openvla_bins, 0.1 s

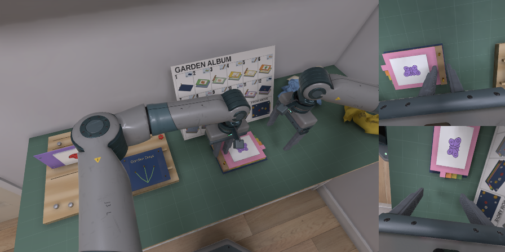R 338 33 762, -1 57 82, -32 -78 54, 104. L 116 96 752, -1 58 81, -95 26 -20, 27. Base. Camera 1522, 1 -57 -82

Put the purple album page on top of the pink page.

128 128 128 128 128 128 207 108 125 122 129 119 116 53 128 128 128
